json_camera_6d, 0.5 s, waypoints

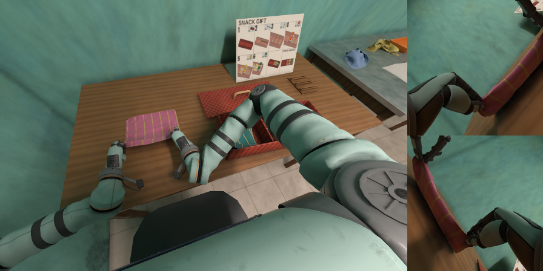R -109 -6 556, -24 -23 94, -44 -84 -32, 0, tips 12 33 105, 17 44 106, 3 42 106. L -303 42 518, -24 -26 94, 7 96 28, 0, tips 11 -32 105, 14 -42 105, 3 -41 105. Base. Head -17 52. Camera 544, 4 -51 -86
{"right": {"position": [-0.109, -0.006, 0.556], "rotation": [-0.867, 0.487, -0.100, -0.436, -0.842, -0.318], "gripper": 0.000, "thumb": [0.012, 0.033, 0.105], "index": [0.017, 0.044, 0.106], "middle": [0.003, 0.042, 0.106]}, "left": {"position": [-0.303, 0.042, 0.518], "rotation": [0.969, -0.130, 0.211, 0.068, 0.958, 0.279], "gripper": 0.000, "thumb": [0.011, -0.032, 0.105], "index": [0.014, -0.042, 0.105], "middle": [0.003, -0.041, 0.105]}, "base": [0.000, 0.000, 0.000], "head": [-0.300, 0.902]}

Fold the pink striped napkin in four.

{"right": {"position": [-0.111, 0.012, 0.550], "rotation": [-0.831, 0.551, -0.079, -0.505, -0.807, -0.307], "gripper": 0.000, "thumb": [0.015, 0.051, 0.099], "index": [0.016, 0.032, 0.101], "middle": [0.004, 0.037, 0.103]}, "left": {"position": [-0.304, 0.062, 0.512], "rotation": [0.969, -0.130, 0.211, 0.068, 0.959, 0.276], "gripper": 0.000, "thumb": [0.014, -0.049, 0.098], "index": [0.016, -0.031, 0.101], "middle": [0.004, -0.037, 0.103]}, "base": [0.000, 0.001, 0.001], "head": [-0.299, 0.902]}
